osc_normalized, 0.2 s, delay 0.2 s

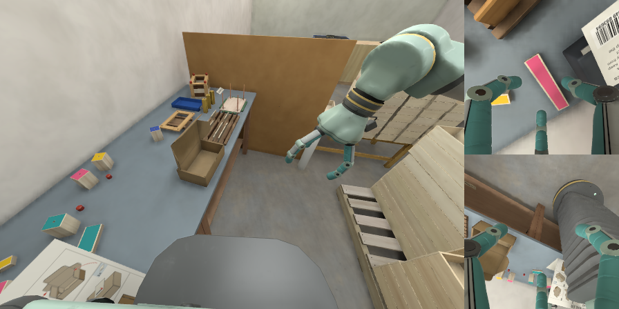R 400 -186 337, 1 26 -97, -97 22 5, 112, tips 0 -64 147, 55 32 147, -56 33 147. L 44 832 88, -3 9 -100, -93 37 6, 68, tips 0 42 146, 37 -21 146, -36 -21 146. Base. Head 3 45. Camera 104 6 634, 71 4 -71, 5 -100 0

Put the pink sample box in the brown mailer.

[0.000, 0.000, 0.000, 0.000, 0.000, 0.000, -0.58, 0.000, 0.000, 0.000, 0.000, 0.000, 0.000, 0.000, 0.000, 0.000, -0.003, 0.002, -0.107, 0.000, 0.000, 0.000, 0.04, 0.000, 0.000, 0.000, 0.000, 0.000, 0.000, 0.000, 0.000, 0.000, 0.000, 0.000, 0.000, 0.000, 0.000]
